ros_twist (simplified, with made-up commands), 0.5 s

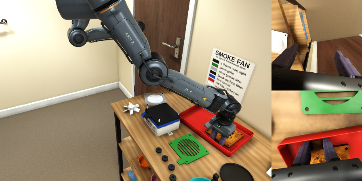R 532 -287 818, 0 0 -100, -48 88 0, 33. L 240 314 991, 0 0 -100, 0 100 0, 94. Base. Camera 89 -836 1482, 10 84 -54, 99 -12 0

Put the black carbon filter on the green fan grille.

right_twist: {linear: {x: -0.061, y: 0.031, z: 0.163}, angular: {x: 0.00, y: -0.01, z: -0.04}}
right_gripper: {position: 0.033}
left_twist: {linear: {x: 0.000, y: 0.000, z: 0.000}, angular: {x: 0.00, y: 0.00, z: 0.00}}
left_gripper: {position: 0.094}
cmd_vel: {linear: {x: 0.000, y: 0.000}, angular: {z: 0.000}}
